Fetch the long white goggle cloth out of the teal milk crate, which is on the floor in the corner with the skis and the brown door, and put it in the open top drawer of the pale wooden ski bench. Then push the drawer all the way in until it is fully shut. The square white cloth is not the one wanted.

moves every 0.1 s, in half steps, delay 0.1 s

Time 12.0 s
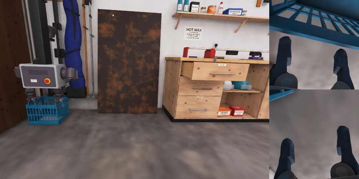C515 R283658607500600500600500508072e326567618 L198661613500600500600500508072e203545606

hold
R513510494 L500482500
R534524482 L500454500
R560542468 L506426513
R580558456 L516408536
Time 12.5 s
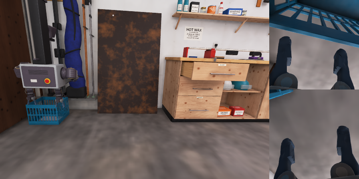C515 R287661605500600500600500508072e329569619 L198655613500600500600500508072e203540605

R595568448 L529420566
R600572445 L543448598
R604572444 L550478621
R604572444 L557496635
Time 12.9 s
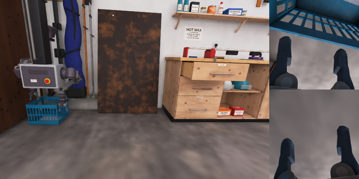C515 R302672597500600500600500508072e338576618 L203646626500600500600500508072e209533606

R604572444e568552483 L559506636
R602574443 L559508636
R602574443 L555510625
R602574443 L548508608
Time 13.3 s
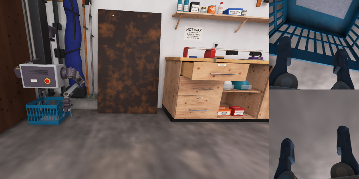C515 R318684589500600500600500508072e348584616 L212647648500600499600500508072e218541612

R602572445 L535506577
R602572445
R595566448 L509502519
R582558454
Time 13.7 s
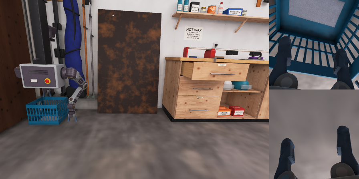C515 R334695580500600500600500508072e356591610 L217647657500600500600500508072e223547614

R559540466
R536524482
L498500502
hold
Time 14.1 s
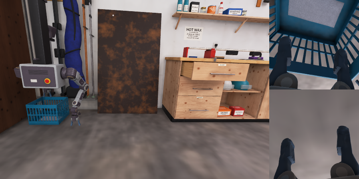C515 R342701576500600500600500508072e358595607 L217648657500600500600500508072e223547614

R500500500
hold
hold
L500500498
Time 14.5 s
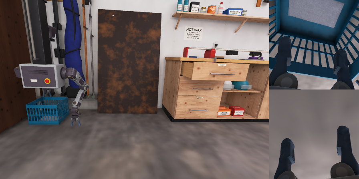C515 R342701576500600500600500508072e359595607 L216648657500600500600500508072e223547614

L497500496 B501500499
L495500495 B501501497
L493500493 B502501495
L492500487500498500500 B502501494
L491500483500496500500 B503501493
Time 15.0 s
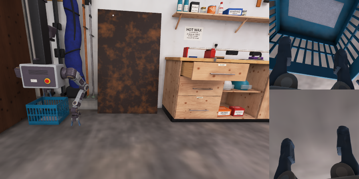C515 R342701576500600500600500506072e359595607 L217648658500600500600500507072e222547615

L491500481 B503502492
L486500478500494500500 B504502490
L483500475500494500500 B505502489
L482500471500494500500 B505503487
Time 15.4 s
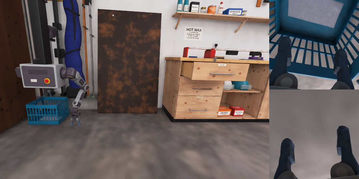C515 R342701576500600500600500504072e360595607 L217648658500600500600500507072e222545618

L481498467500492500500 B506503486
L480500463500492500500 B506503485
L477500460500492500500 B507503484
L476500459500492500500 B507504483
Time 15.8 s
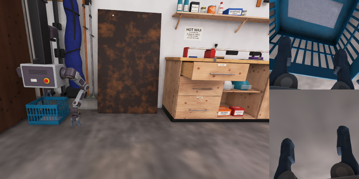C515 R341701576500600500600500500072e361595606 L217647659500600501600500507072e220542623

L474500455500490500500 B507504482
L473500453500490500500 B508504481
L471500450498490501500 B508504480
L472500448498488501500 B509504479
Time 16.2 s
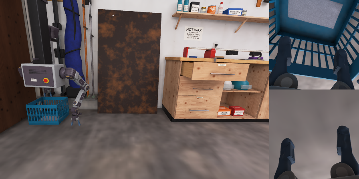C515 R341701577500600500600500494072e362595606 L217648659500600501600500506072e219538629

L471500446498488501500 B509504478
L469500445500488500500 B509504477
L468500444500488500500 B509505477
L465500440500488500500 B510505477
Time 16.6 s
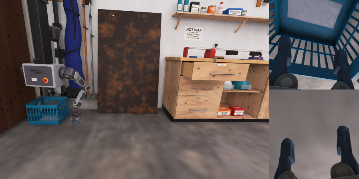C515 R341701578500600500599500488072e364595605 L218648659500600500600500506072e218536635

L465500438499488498500 B510505476
L464500439499486498500 B510505475
L467500438499486498500 B510505475
L465500437498486501500 B510505475
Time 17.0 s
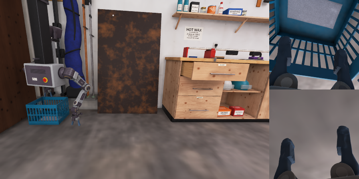C515 R341701578500600500598500480072e366595604 L218648660500600500600500506072e216533643

L465500437500486500500 B510505475
L464500437500486500500 B511505475
L465500437500486500500 B511505475
L464500438500486500500e456496483 B510505475
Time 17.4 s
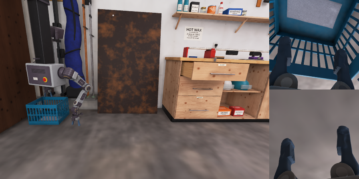C515 R341701579500600500596500472072e368595602 L218647660500600501600500506072e215532651

L463500436498486501500e455498482 B510505475
L464500435498488501500 B510505475
L465500437498488501500 B510505476
L466500441500488500500 B510505476
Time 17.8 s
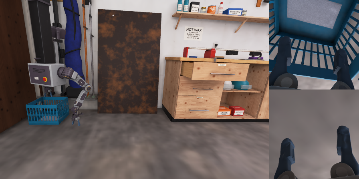C515 R341701579500600500594500466072e369595601 L218647660500600500600500506072e214531658

L467500440500488500500 B510504476
L467502442500488500500 B509504477
L468502442500488500500 B509504478
L469500443500488500500 B509505479
